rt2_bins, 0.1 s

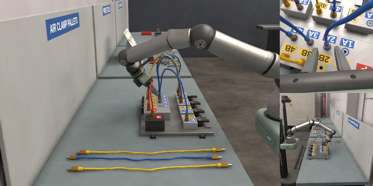R 567 -225 114, -58 -22 -79, -35 94 0, 32. Base. Camera 587 1189 552, 3 -95 -30, -100 -3 -2

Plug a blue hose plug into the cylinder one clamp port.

0 135 133 142 129 124 140 180 128 128 128
